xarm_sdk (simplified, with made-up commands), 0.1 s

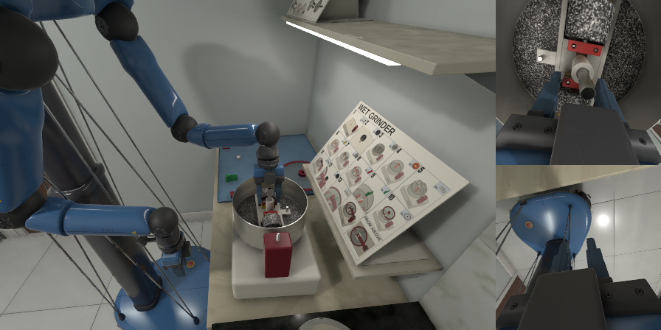R 204 -216 74, -1 0 -100, 0 -100 0, 26. L 504 -77 209, 0 -21 -98, -100 2 0, 51. Base. Camera 409 -620 758, 4 80 -59, 100 -8 -4
right.set_servo_cartesian([204.5, -216.5, 74.4, 179.9, 0.3, -0.1])
right.set_gripper_position(231)
left.set_servo_cartesian([503.8, -77.1, 209.4, 179.9, -12.0, -91.1])
left.set_gripper_position(464)
base.move(0.0, 0.0, 0.0)

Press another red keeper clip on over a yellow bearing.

right.set_servo_cartesian([204.3, -216.3, 74.4, 179.9, 0.3, -0.1])
left.set_servo_cartesian([512.3, -62.9, 242.1, 179.9, -12.0, -89.1])
base.move(0.0, 0.1, 0.0)
